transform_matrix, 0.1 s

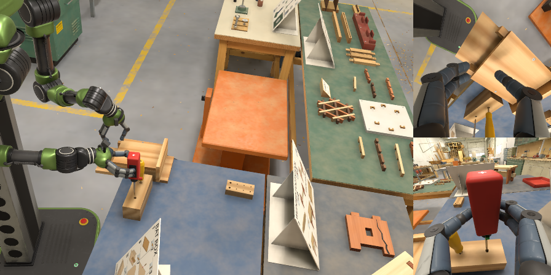R 446 -217 1019, 95 -26 -17, -26 -97 2, 35, tips 0 -22 142, 12 30 147, -12 30 148. L 355 37 933, -1 -1 -100, 93 36 -1, 44, tips 0 31 145, 12 -30 146, -12 -30 146. Base. Camera 523 -1342 2108, 12 76 -64, 99 -8 9
right matrix: 0.166 -0.258 0.952 0.446 -0.025 -0.966 -0.258 -0.217 0.986 0.019 -0.167 1.019; gripper: 0.035; thumb: 0.000 -0.022 0.142; index: 0.012 0.030 0.147; middle: -0.012 0.030 0.148
left matrix: -0.361 0.932 -0.012 0.355 0.932 0.361 -0.007 0.037 -0.002 -0.014 -1.000 0.933; gripper: 0.044; thumb: 0.000 0.031 0.145; index: 0.012 -0.030 0.146; middle: -0.012 -0.030 0.146
base: 0.000 0.000 0.000

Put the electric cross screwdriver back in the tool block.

right matrix: 0.167 -0.258 0.951 0.448 -0.020 -0.966 -0.259 -0.217 0.986 0.025 -0.167 1.009; gripper: 0.020; thumb: 0.000 0.009 0.125; index: 0.012 0.001 0.138; middle: -0.012 0.000 0.138
left matrix: -0.361 0.932 -0.014 0.355 0.932 0.361 -0.008 0.037 -0.002 -0.015 -1.000 0.933; gripper: 0.045; thumb: 0.000 0.032 0.145; middle: -0.012 -0.030 0.147
